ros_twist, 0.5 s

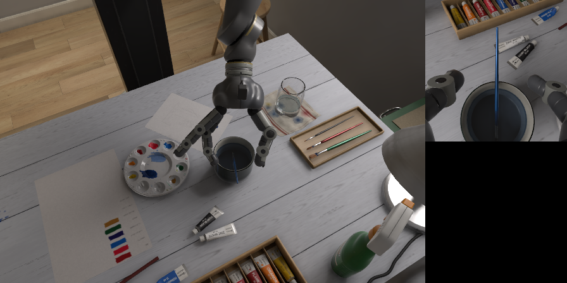R 671 12 109, 67 -38 -63, -50 -87 0, 79, tips 0 -52 176, 30 124 157, 0 50 178, -30 124 157. Camera 965 -186 692, -51 24 -83, 46 89 -2

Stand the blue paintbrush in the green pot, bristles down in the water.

twist: {linear: {x: -0.063, y: 0.035, z: 0.129}, angular: {x: 0.14, y: 0.23, z: -0.01}}
gripper: {position: 0.080}
thumb: {thumb_x: 0.000, thumb_y: 0.000, thumb_z: 0.000}
index: {index_x: 0.000, index_y: 0.000, index_z: 0.000}
middle: {middle_x: 0.000, middle_y: 0.000, middle_z: 0.000}
ring: {ring_x: 0.000, ring_y: 0.000, ring_z: 0.000}
